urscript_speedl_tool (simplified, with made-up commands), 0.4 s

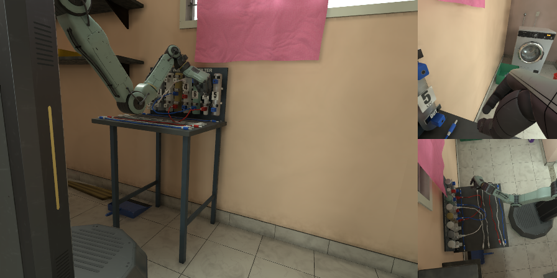R -24 -6 1258, 22 85 48, 92 -2 -40, 2, tips 19 40 148, 21 72 150, 7 52 89, -13 48 80. Base. Camera 887, 1 20 98, 100 -5 0

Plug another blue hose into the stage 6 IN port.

speedl(in_tool([0.008, 0.019, 0.264, 0.03, -0.02, 0.04]), a=5)
rq_move(250)
set_thumb([0.000, 0.000, 0.000])
set_index([0.000, 0.000, 0.000])
set_middle([0.000, 0.000, 0.000])
set_ring([0.000, 0.000, 0.000])
set_base([0.000, 0.000, 0.000])
